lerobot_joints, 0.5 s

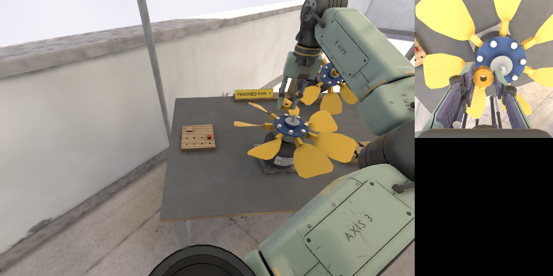R joints 71 110 -74 71 -75 110 -151, 702 -305 264, 0 1 -100, -39 -92 0, 30. Torso joints 605. Base. Camera 238 -6 559, 73 -5 -69, -7 -100 0
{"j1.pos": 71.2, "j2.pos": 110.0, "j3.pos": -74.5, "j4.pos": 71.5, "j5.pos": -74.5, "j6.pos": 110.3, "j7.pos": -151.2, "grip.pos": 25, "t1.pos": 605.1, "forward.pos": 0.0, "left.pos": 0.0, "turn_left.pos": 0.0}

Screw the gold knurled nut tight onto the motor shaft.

{"j1.pos": 74.9, "j2.pos": 108.4, "j3.pos": -74.5, "j4.pos": 72.2, "j5.pos": -76.0, "j6.pos": 109.8, "j7.pos": -156.4, "grip.pos": 16, "t1.pos": 605.1, "forward.pos": 0.1, "left.pos": -0.1, "turn_left.pos": 0.0}
